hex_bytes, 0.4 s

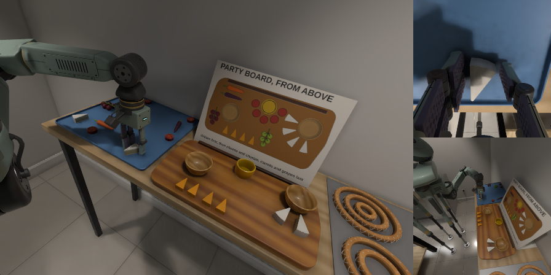R -167 408 466, 0 100 0, 89 0 -46, 41. Base. Camera 435, 10 58 81, 99 -16 0

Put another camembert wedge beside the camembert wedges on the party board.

801800814800800800D23800800800
